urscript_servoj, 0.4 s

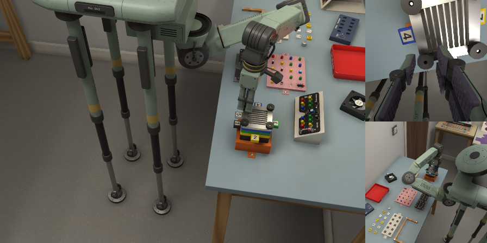R joints -21 109 55 121 54 108 -103, 449 -233 136, 0 0 -100, -16 -99 0, 31. Torso joints 549. Base. Camera 443 -1081 1025, -15 63 -77, 98 22 0
servoj([-0.3589, 1.8961, 0.9549, 2.1085, 0.9466, 1.8788, -1.7906])
rq_move(189)
set_torso([0.549])
set_base([0.000, 0.000, 0.0000])

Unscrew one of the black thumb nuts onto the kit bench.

servoj([-0.3525, 1.8912, 0.9518, 2.1108, 0.9514, 1.8891, -0.8062])
